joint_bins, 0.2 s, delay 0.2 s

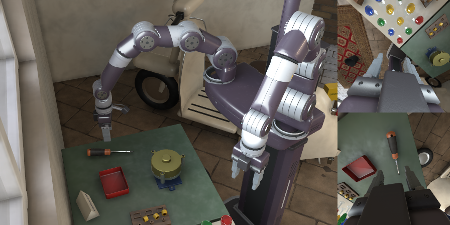R joints 22 58 14 75 1 34 8, 500 -362 133, -1 1 -100, -51 -86 -1, 60. L joints 16 0 22 120 1 37 -1, 336 267 336, 1 0 -100, 28 -96 1, 60. Torso joints 838. Base. Camera 979 790 1246, -44 -64 -63, -83 56 0

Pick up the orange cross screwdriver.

128 137 128 121 128 126 128 163 128 128 128 128 128 128 128 163 128 128 128 128
